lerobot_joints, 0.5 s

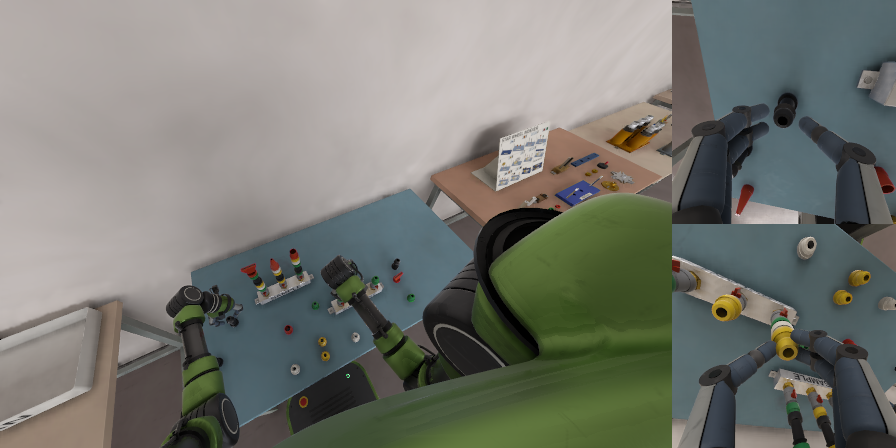R joints -13 -16 119 -30 -91 -111, 372 -190 969, -6 13 -99, -50 85 14, 14, tips 0 -15 143, 12 16 145, -12 17 146. L joints 8 6 81 32 -92 82, 498 238 880, 0 13 -99, 1 -99 -13, 32, tips 0 25 146, 12 -24 147, -12 -24 147. Torso joints 789. Base. Camera 100 -32 1788, 55 -26 -79, -43 -90 0
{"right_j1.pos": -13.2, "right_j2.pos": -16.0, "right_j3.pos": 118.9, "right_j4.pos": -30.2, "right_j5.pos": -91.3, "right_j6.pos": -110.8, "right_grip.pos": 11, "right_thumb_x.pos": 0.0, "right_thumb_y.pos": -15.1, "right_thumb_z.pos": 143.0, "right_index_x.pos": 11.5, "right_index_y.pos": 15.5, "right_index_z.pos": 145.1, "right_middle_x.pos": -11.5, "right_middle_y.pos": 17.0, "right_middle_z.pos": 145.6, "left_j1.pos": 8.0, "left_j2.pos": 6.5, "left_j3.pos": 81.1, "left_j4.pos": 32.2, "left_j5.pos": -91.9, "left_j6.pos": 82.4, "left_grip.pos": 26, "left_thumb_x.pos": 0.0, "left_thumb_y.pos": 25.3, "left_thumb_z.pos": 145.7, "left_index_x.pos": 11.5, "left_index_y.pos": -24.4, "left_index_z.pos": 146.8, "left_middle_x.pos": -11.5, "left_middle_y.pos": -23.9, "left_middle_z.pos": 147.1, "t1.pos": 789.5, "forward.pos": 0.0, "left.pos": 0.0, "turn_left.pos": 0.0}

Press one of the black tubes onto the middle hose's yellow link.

{"right_j1.pos": 1.4, "right_j2.pos": -16.2, "right_j3.pos": 127.9, "right_j4.pos": -27.1, "right_j5.pos": -92.8, "right_j6.pos": -126.2, "right_grip.pos": 31, "right_thumb_x.pos": 0.0, "right_thumb_y.pos": -29.3, "right_thumb_z.pos": 145.0, "right_index_x.pos": 11.5, "right_index_y.pos": 29.2, "right_index_z.pos": 146.2, "right_middle_x.pos": -11.5, "right_middle_y.pos": 29.7, "right_middle_z.pos": 146.7, "left_j1.pos": 7.7, "left_j2.pos": 6.8, "left_j3.pos": 77.7, "left_j4.pos": 31.8, "left_j5.pos": -88.9, "left_j6.pos": 80.8, "left_grip.pos": 0, "left_thumb_x.pos": 0.0, "left_thumb_y.pos": 2.7, "left_thumb_z.pos": 138.2, "left_index_x.pos": 11.5, "left_index_y.pos": -5.7, "left_index_z.pos": 141.5, "left_middle_x.pos": -11.5, "left_middle_y.pos": -4.2, "left_middle_z.pos": 141.5, "t1.pos": 789.5, "forward.pos": 0.0, "left.pos": 0.0, "turn_left.pos": 0.0}
